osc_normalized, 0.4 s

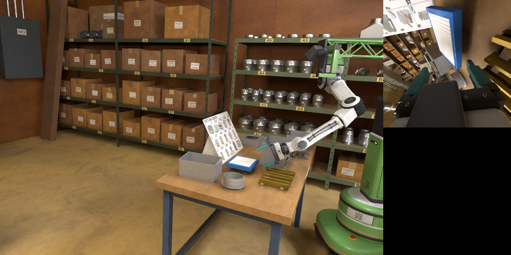R 756 364 98, 90 4 -43, -43 15 -89, 94. Base. Camera 958 1907 604, 12 -97 -22, -99 -14 4

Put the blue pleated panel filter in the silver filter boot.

[0.197, -0.011, -0.108, 0.000, 0.000, 0.000, -1.00, 0.000, 0.000, 0.000]
